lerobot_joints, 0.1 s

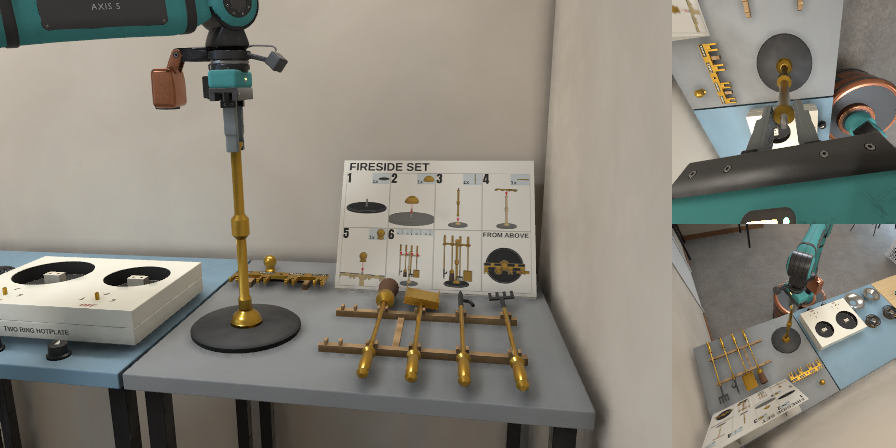R joints 39 9 76 0 95 -142, 589 -431 339, 0 0 -100, -98 -22 0, 26. Base. Camera -295 -881 425, 93 29 -23, 29 -96 -2
{"j1.pos": 39.3, "j2.pos": 8.7, "j3.pos": 76.0, "j4.pos": 0.1, "j5.pos": 94.8, "j6.pos": -142.0, "grip.pos": 23, "forward.pos": 0.0, "left.pos": 0.0, "turn_left.pos": 0.0}

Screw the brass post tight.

{"j1.pos": 39.2, "j2.pos": 8.7, "j3.pos": 76.1, "j4.pos": 0.0, "j5.pos": 94.8, "j6.pos": -108.0, "grip.pos": 19, "forward.pos": 0.0, "left.pos": 0.0, "turn_left.pos": 0.0}
